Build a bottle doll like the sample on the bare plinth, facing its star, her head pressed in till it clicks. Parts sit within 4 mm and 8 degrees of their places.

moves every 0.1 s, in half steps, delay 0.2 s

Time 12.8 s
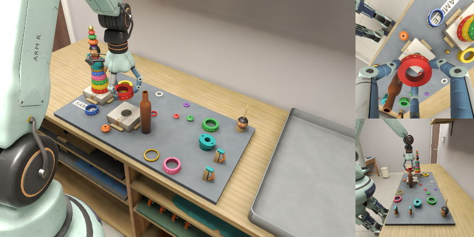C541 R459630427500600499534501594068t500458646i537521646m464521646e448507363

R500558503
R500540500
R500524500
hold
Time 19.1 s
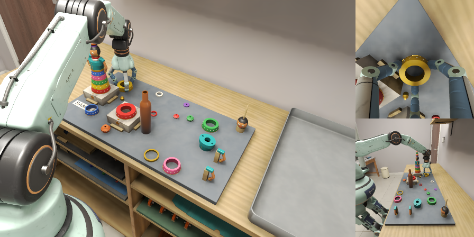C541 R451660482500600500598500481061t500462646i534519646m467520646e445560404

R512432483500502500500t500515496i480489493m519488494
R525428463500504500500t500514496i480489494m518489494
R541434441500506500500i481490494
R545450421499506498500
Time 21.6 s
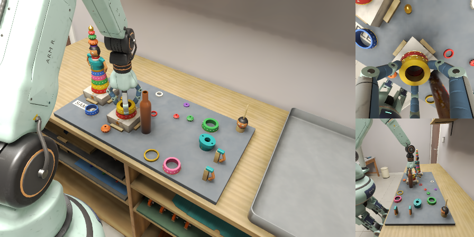C541 R461646428500600500594500467061t500461646i533519646m467519646e451516374

hold
Rt500507499i491495498m509495498
Rt500499500i499500500m501500500
R500498500t500498500i502501500m498501500
Rt500496500i503502500m497502500
Rt500494500i506504500m494503500
R500496500t500494500
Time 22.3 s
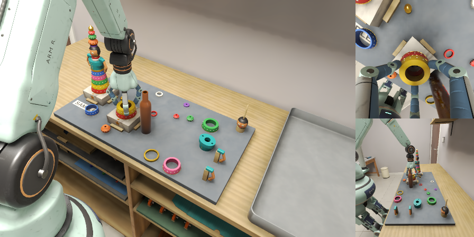C541 R461646428500600500594500467065t500459646i535520646m465520646e451516374

R500472500i504502500
R500442500
R503408500
R507388500
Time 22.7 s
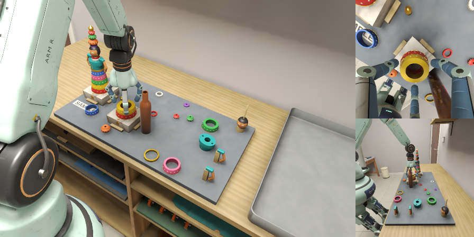C541 R461642428500600500594500467077t500453646i540523646m460523646e451515373

R516386498
R529398498
R553430497
R577462499
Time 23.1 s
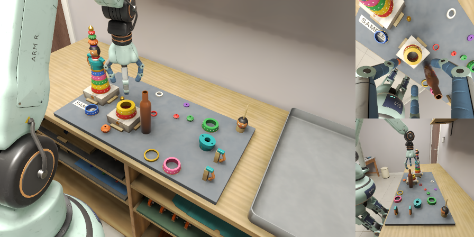C541 R463619428500600501594500467077t500453646i540523646m460523646e449506361

R599502498
R613530497
R615550496
R612560495
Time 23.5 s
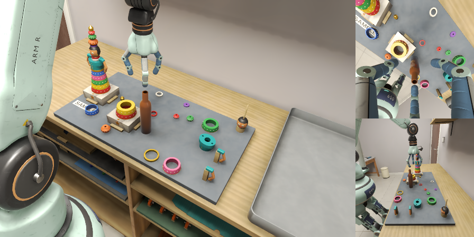C541 R481613427499600500594501467078t500453646i540523646m460523646e453505358

R606566497
R608570496
R605572496
R602572495
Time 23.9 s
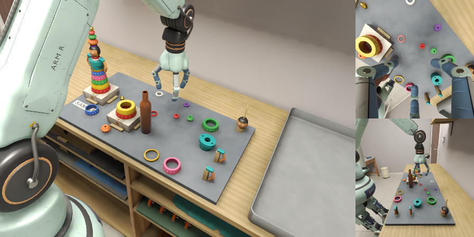C541 R505626426499600500594501467078t500453646i540523646m460523646e465513365

R598572496
R593572497
R579562498
R564550499
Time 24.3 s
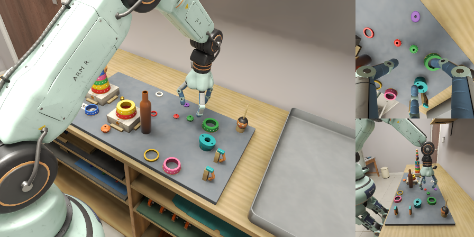C541 R527641425499600500594501467078t500453646i541523646m460523646e480527371

R543534500
R527522499500500497500
R514510499
hold
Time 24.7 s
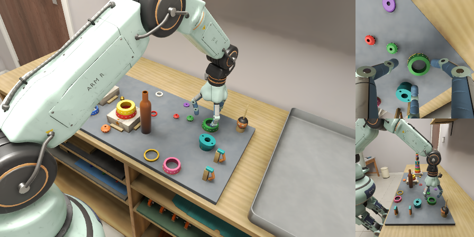C541 R539651425499600500594501467078t500453646i541523646m460523646e489539374

hold
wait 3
R498502501
hold
hold
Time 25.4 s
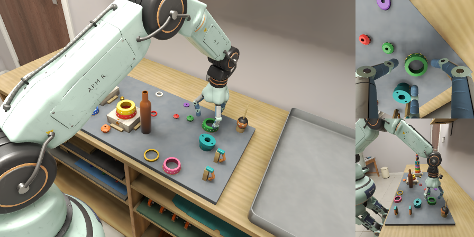C541 R540652425500600500594500467078t500453646i541523646m460523646e490540374

hold
R504520499t500502500i497498500m503498500
R509538498t500507500i492495499m508495499
R506540498t500503500i496498500m504498500
R503528500t500500501i501501500m499501500
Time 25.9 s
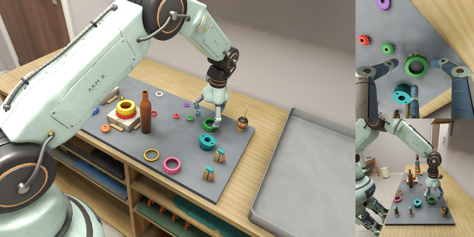C541 R540653425500600500594500467077t500453646i540523646m460523646e490541375

R500514500
Rt500498500
hold
hold
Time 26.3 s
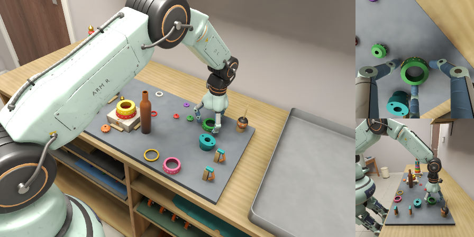C541 R541660424500600500594500467072t500455647i538522646m462522646e492545376

hold
Rt500506500i495497500m505497500
Rt500502500i497498500m503498500
Rt500511498i486492497m514492497
Rt500505500i496498500m504498500
Ri496498501m503498501
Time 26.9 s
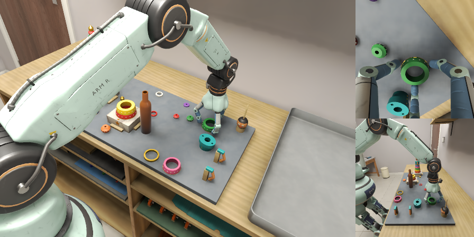C541 R541660424500600500594500467068t500458647i536521646m464521646e492545376

Rt500504500i494497500m505497500
Rt500514496i481488493m519489493
Rt500524491i470482485m530483485
R500500500t500523492i472484486m529484486
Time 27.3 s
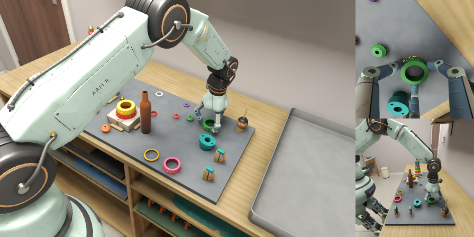C541 R541660424500600500594500467058t500462646i532519647m468518646e492545376

R500486500t500521493i474486488m526486489
R496470501t500519494i475486489m524486490
R480454500t500518494i476487490m523487490
R461442502m523487491
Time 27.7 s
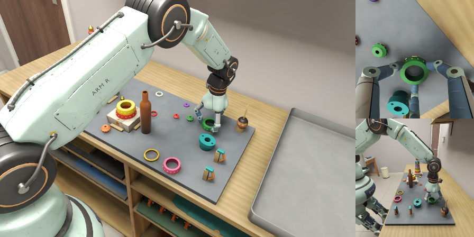C541 R541659424500600500594500467054t500464646i530517646m470517645e492544375

R442430504t500517494i477488490m522488491
R428422504t500517495i477488491
R420420503
R414422503
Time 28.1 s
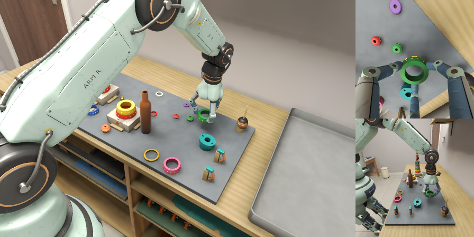C541 R533647425500600500594500467054t500464646i530517646m470517645e485534373

R410424503
R408428505
R405430504
R404438503
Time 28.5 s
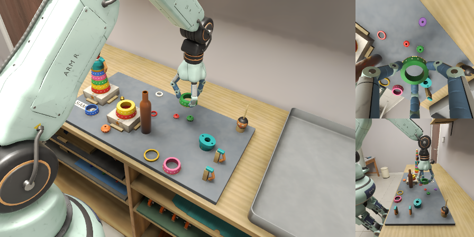C541 R515630426501600500594499467054t500464646i530517646m470517645e472519368

R400444503
R395452504
R389468506
R391488505
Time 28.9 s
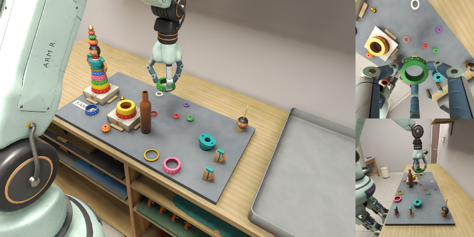C541 R494616426501600500594499467054t500464646i530517646m470517645e459508361

R404520505
R418548504
R440574503
R461586502
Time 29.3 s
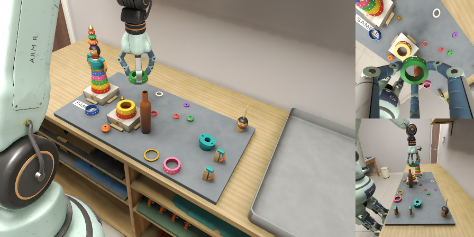C541 R471614427501600500594499467054t500464646i530517646m470517645e450504358

R478584501
R490568500
R497548500
R500532500
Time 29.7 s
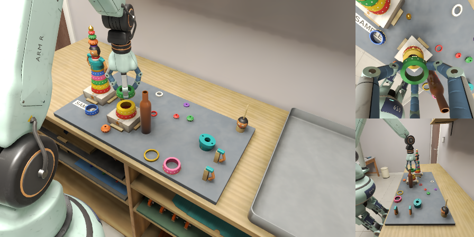C541 R462631428501600499594499467054t500464646i530517646m470517645e449509366

R500516500
hold
hold
hold
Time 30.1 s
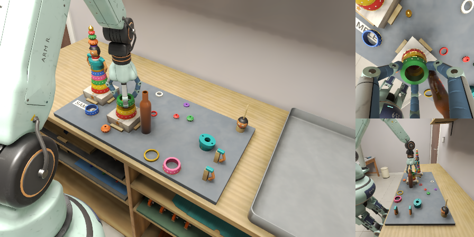C541 R461638428500600500594500467054t500464646i530517646m470517645e450512370

hold
R500506500
R500514497
R500516497
R500510500
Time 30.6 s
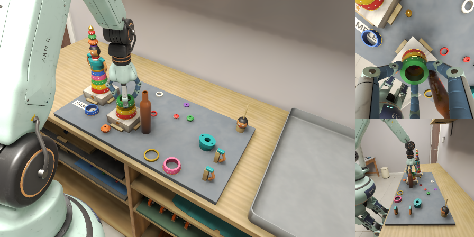C541 R461639428500600500594500467054t500464646i530517646m470517645e450512370

R500504500
hold
R500500500
hold
hold
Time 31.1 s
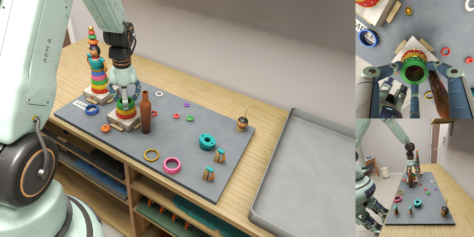C541 R461641428500600500594500467054t500464646i530517646m470517645e450513371

Rt500508498i488494496m511494497
R500498500t500501500i499500500m501500500
Rt500498500i502501500m498501500
R500494500t500496500i503502500m497502500
R500476500t500494500i506503500m494503500
R503452498i506503500m494503500
